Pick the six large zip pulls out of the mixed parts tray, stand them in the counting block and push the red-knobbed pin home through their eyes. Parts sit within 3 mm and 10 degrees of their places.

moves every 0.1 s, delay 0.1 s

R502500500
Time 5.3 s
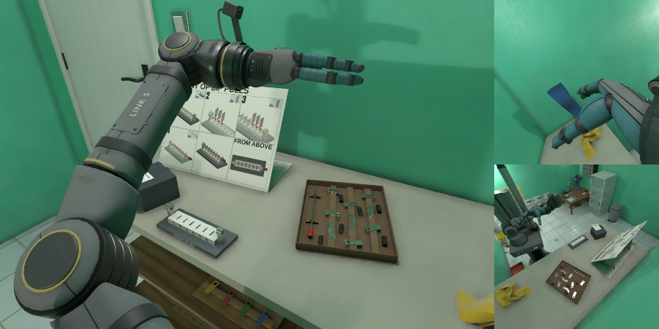C529 R524522361595519525527490404080t513490603i518589604m503589605e453557309

B500505506
B500517521
B500530538
R497500502 B499538547
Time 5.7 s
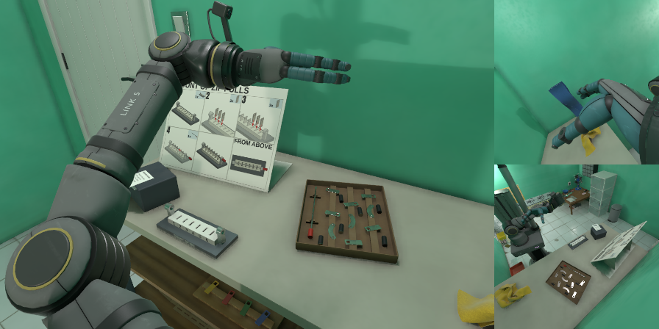C529 R515522368593519531533490406080t513490603i518589604m503589605e446557312

B499536545
B500526533
B501513516
B504513507
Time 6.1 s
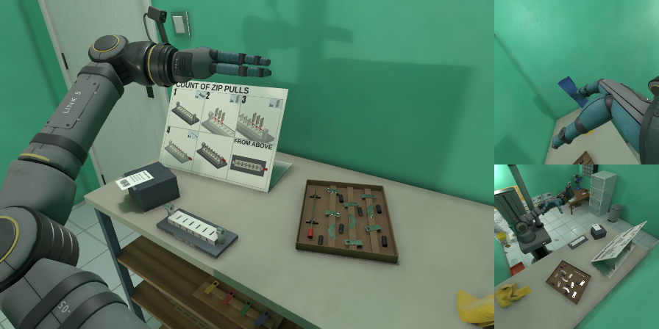C529 R495522378590519539542490410080t513490603i518589604m503589605e433557315

B508524510
B513539516
B516548520
B517551521
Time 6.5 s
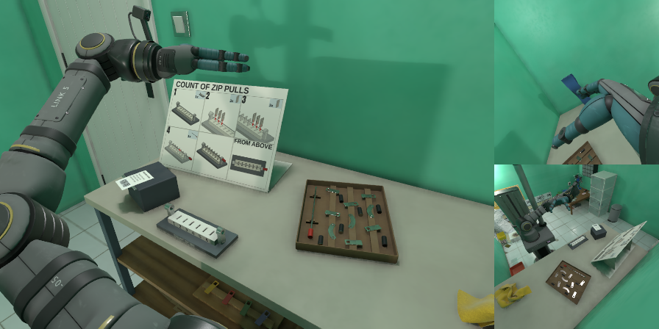C529 R483522392588519543546490412080t513490603i518589604m503589605e423557326

B515546520
B511535515
B507520509
hold
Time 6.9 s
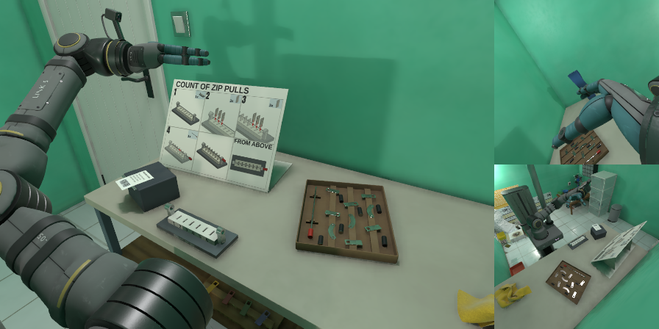C529 R468522406586519547549490414080t513490603i518589604m503589605e412557337

hold
hold
hold
hold
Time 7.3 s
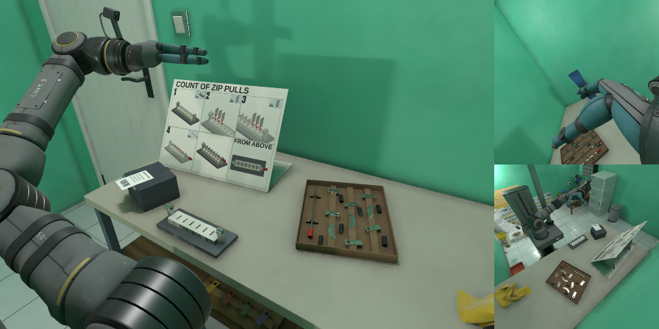C529 R469522405586519547549490414080t513490603i518589604m503589605e412557337

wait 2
Rm500499500
Ri498500500m500487500
Ri497500500m500460488
Ri496500500m501453471
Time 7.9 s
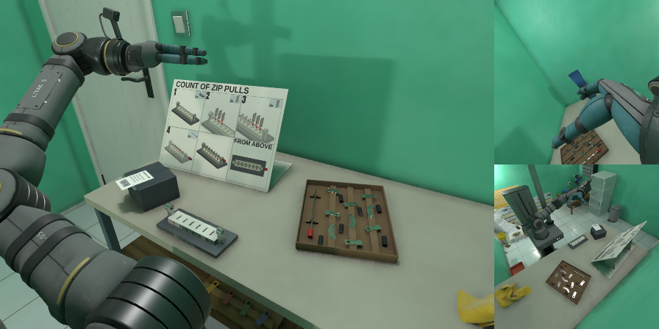C529 R469522405586519547549490414079t513490603i516589604m503575605e412557337

Ri496500500m502462460
Ri498500500m502482467
Ri499500500
Rm500499494
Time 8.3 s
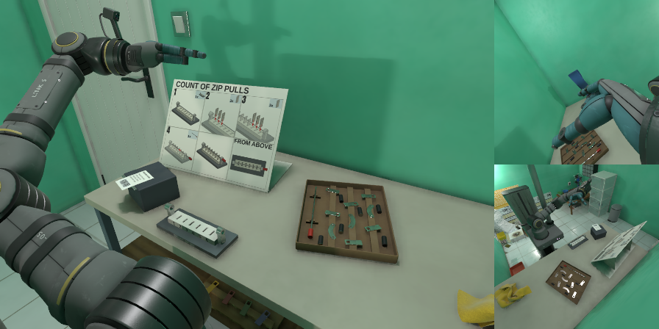C529 R469522405586519547549490414060t513490603i513588604m505537564e412557337

hold
R505499503497497500500t500505501i500495501
R511498508493492500500t500509500i500490498
R521497515487485502500t500512496i500489496
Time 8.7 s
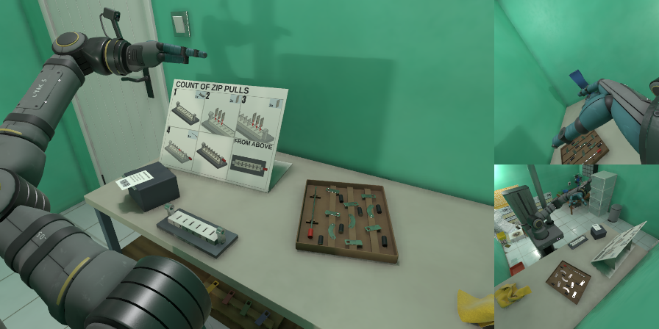C529 R470522407584520550553487416054t513494604i513583605m505537563e412556337

R532497523482479504500t500513489i500488488
R540499531479475507500t500512487i500489488
R544500537479473510500t500510490i500490491
R544501541479471513500t501511494i501490496
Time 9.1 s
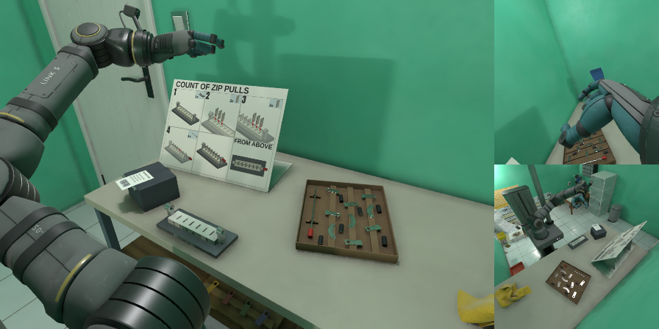C529 R482522418566540564575473440031t513509593i513568592m505537563e414546334

R543501545481470514500t501511498i501490499
R541502547482469514500t501509499i501495500
R540502547484468513500t500502500i500495500
R539501544485467510500t500503500i500496500
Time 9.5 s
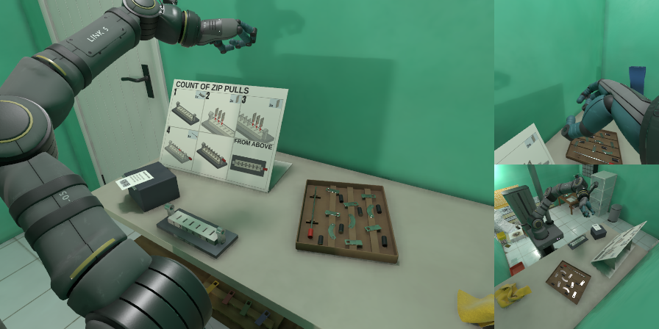C529 R495524436532565569595476479016t514519590i514560591m505537563e431529338

R539500538487467507500t499498500i500497499m500500499
R539498530489469504500t500507498i502489496m500500498
R538497522491471500500t500502500i500499500m501500500
R537496514491473497500t501505499i501495499m501500500
